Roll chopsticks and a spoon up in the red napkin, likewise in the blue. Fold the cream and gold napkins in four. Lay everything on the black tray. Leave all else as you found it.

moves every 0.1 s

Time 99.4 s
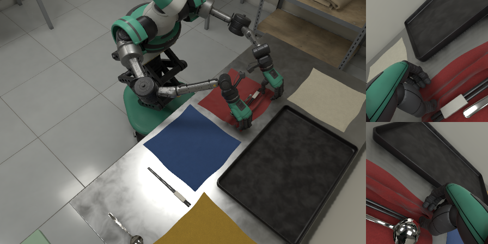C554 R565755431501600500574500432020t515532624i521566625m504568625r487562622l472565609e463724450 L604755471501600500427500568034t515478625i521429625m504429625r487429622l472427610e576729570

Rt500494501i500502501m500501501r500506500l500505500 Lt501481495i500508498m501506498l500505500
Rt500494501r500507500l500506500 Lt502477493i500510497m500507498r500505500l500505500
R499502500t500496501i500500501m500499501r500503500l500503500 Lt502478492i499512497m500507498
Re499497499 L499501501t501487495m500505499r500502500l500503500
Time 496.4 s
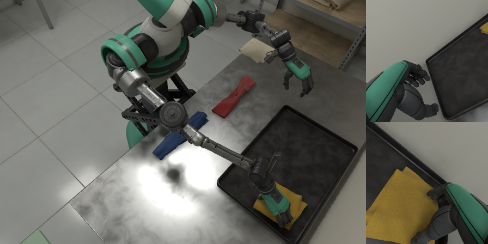C554 R583753335499600501574501433096t515492624i521603625m504603625r487603622l472601604e493695394 L616714443513598488427517567052t515486624i521420625m504420625r488419622l473417610e584705543

Ri500499500
R498498500
R498489500m501500500
R499482501501500501500m500499500
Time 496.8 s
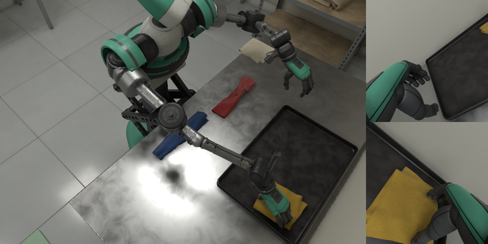C554 R583751335499600501574502433095t515492624i521601625m504603626r487603622l472601604e492695393 L616715443513598488427517567052t515486624i521420625m504420625r488419622l473417610e584705543

R499482502501500501500
R500488506501500501500t500501500i500499500m500501499r500497500l500498501
R502495513501500501500m500499500r500499500l500499500
R504499521501500501500t500501500i500499500m501500500r500499500l500499500
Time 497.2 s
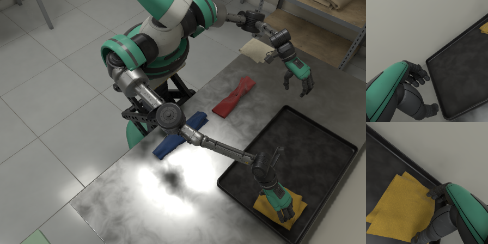C554 R583746336498600502574503433094t515493624i521601625m504603625r487601622l472600605e490693391 L616714443513598488427517567052t515486624i521420625m504420625r488419622l473417610e584705543

R505500528501500501500t500506501i500496500m500498500
R506499529t500501500i500499500m500498500r500499500l500500501
R505499524t500504501i500498501m500499500r500498500e496500497
R503502517t500498499i500501500m500498500e498499498
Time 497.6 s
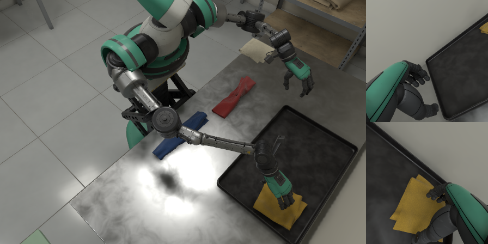C554 R585746349497600503574504433089t515496625i521599626m504601625r487600622l472600605e487695389 L616715443513598488427517567052t515486624i521420625m504420625r488419622l473417610e584705543

R501505508e500502499
R500510502
R500513501501500500500
R499513501
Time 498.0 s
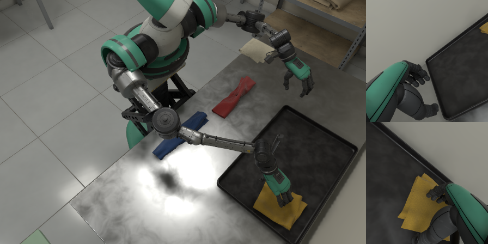C554 R586750351496600504574505432090t515494624i521599625m504599625r487599622l472599605e487696389 L616715443513598488427517567052t515486624i521420625m504420625r488419622l473417610e584705543

R499510501
R501507500
hold
R502503499
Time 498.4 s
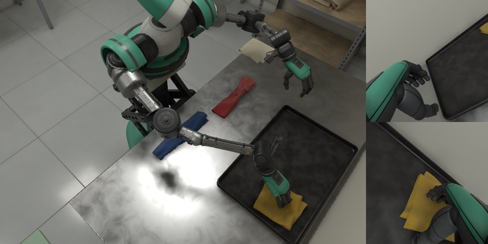C554 R586753351497600504574505432089t515494624i521599625m504598625r487599622l472599605e487698390 L616714443513598488427517567052t515486624i521420625m504420625r488419622l473417610e584705543

R504503497
R505503496500500500500
R506503494
R507502493500500500500m500502501
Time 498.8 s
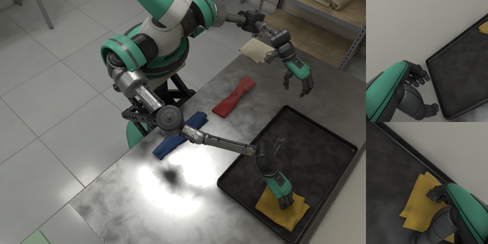C554 R588753349498600503574504432089t515494624i521599625m504598625r487599622l472599605e491697392 L616715443513598488427517566052t515486624i521420625m504420625r488419622l473417610e584705543

R507502492
R505503494
hold
R500503500m500502500
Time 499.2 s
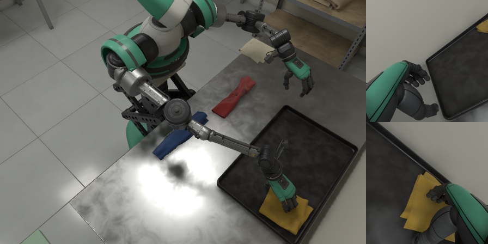C554 R590753347498600502574503432089t515494624i521599625m504598625r487599622l472599605e496695397 L616715443513598488427517566052t515486624i521420625m504420625r488419622l473417610e584705543

hold
Rm500503500
R499499500
R499493500
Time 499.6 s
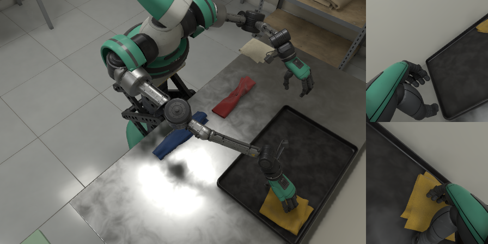C554 R590753347498600502574503432090t515494624i521599625m504600625r487599622l472599605e497695398 L616715443513598488427517567052t515486624i521420625m504420625r488419622l473417610e584705543

R500486500m501501501
R500481500500500500500m500499500
R498478502t500501501i500499500m500497500r500499500l500499500
R494475504
